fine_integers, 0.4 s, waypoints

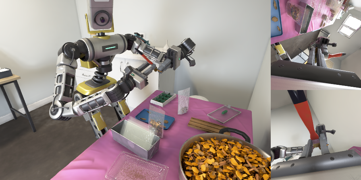R 432 -37 320, 16 92 36, 97 -7 -25, 25. L 458 9 293, -18 -89 -42, 19 -45 87, 8. Base. Camera 845 -591 520, -62 66 -42, 74 67 -4
43217,-3724,32050,-11033,-6954,-12821,2483,45805,936,29312,20179,833,-3074,789,0,0,0

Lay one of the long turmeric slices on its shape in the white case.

42948,-6501,33892,-11103,-7037,-12704,1511,45803,938,29305,20280,820,-3062,740,8,-1,-2
